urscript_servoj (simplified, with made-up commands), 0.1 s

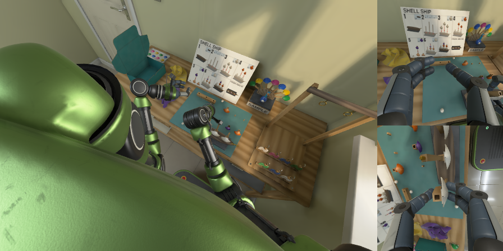R joints -58 14 107 -46 -89 -134, 433 137 951, 24 -6 -97, -97 2 -24, 18, tips 0 -17 145, 12 18 146, -12 18 146. L joints 43 -6 134 77 -107 53, 481 317 1065, 88 -15 -46, -17 -99 0, 21, tips 0 20 145, 12 -19 147, -12 -18 147. Torso joints 621. Base. Camera 84 36 1605, 37 24 -90, 55 -84 0
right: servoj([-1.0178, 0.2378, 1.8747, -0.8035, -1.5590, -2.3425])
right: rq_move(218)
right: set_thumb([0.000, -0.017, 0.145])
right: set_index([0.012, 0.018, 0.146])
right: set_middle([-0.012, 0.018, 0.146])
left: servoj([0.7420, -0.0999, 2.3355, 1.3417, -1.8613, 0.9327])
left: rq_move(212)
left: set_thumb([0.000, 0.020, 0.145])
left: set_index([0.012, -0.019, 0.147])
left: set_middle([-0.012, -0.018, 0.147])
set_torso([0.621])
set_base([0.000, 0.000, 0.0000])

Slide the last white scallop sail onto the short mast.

right: servoj([-1.0551, 0.2267, 1.8786, -0.8225, -1.5705, -2.3077])
right: rq_move(248)
right: set_thumb([0.000, -0.005, 0.140])
right: set_index([0.012, 0.010, 0.143])
right: set_middle([-0.012, 0.009, 0.143])
left: servoj([0.7408, -0.0993, 2.3348, 1.3407, -1.8605, 0.9329])
left: set_thumb([0.000, 0.020, 0.146])
set_base([0.000, 0.000, -0.0001])
